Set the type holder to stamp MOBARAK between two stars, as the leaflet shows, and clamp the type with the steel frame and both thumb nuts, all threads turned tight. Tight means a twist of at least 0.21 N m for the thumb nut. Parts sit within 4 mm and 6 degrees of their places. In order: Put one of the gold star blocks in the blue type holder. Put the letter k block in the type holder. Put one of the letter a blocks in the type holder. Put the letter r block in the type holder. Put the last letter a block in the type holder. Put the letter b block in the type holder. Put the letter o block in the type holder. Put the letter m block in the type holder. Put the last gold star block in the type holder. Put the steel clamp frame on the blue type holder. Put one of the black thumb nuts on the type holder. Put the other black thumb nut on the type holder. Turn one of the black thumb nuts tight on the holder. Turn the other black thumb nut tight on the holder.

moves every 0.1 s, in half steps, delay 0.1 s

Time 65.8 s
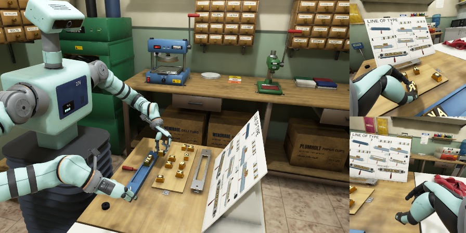C524 R466631401534579552584500446023t513515605i513564605m505537562e367590355 L486639477482578440404500529010t513476605i513445606m506462552e448618581

L430496456
L450504470500498500500
L471512484
L487512493
L496506500
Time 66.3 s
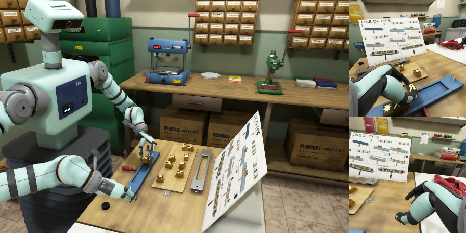C524 R466631401534579552584500446023t513515605i513564605m505537562e367590355 L472640467484578439403500526010t513476605i513445606m506462552e441629570

hold
hold
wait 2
L496500502500498500500
L496502500502496499500
L498508501
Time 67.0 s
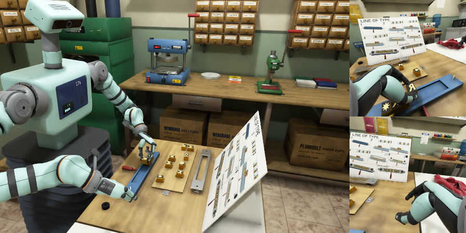C524 R466631401534579552584500446023t513515605i513564605m505537562e367590355 L472641467484578439403500526010t513476605i513445606m506462552e440630570

L498514501
L498516501
L499514503
L497512504
L497508504
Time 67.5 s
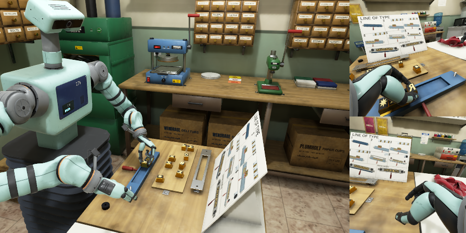C524 R466631401534579552584500446023t513515605i513564605m505537562e367590355 L472646467485578440403500525010t513476605i513445606m506462552e438631570

L499506503
L499504503t501483495i503518494
L500502504
hold
L498500505
